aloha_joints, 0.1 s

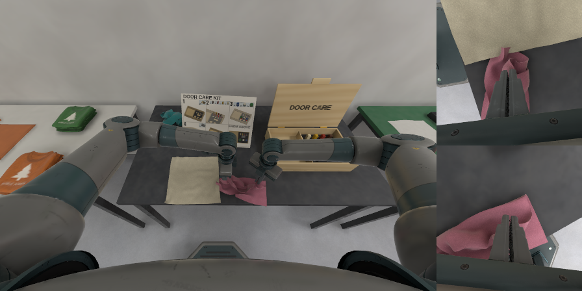R joints 65 43 -100 116 60 -75 -58, 466 -200 57, 0 0 -100, -69 -73 0, 3. L joints 68 13 -99 102 65 -81 1, 475 -33 78, 0 0 -100, 100 -4 0, 2. Torso joints 853. Base. Head 0 52. Camera 131 -2 771, 61 0 -79, 0 -100 0
[1.182, 0.219, -1.735, 1.786, 1.140, -1.420, 0.022, 0.02, 1.129, 0.749, -1.743, 2.030, 1.046, -1.313, -1.005, 0.02, 0.853, 0.000, 0.000, 0.000, 0.000, 0.906]

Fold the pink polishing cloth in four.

[1.207, 0.224, -1.719, 1.773, 1.172, -1.426, -0.022, 0.01, 1.131, 0.763, -1.695, 2.031, 1.077, -1.346, -0.848, 0.04, 0.853, 0.000, 0.000, 0.000, 0.000, 0.906]
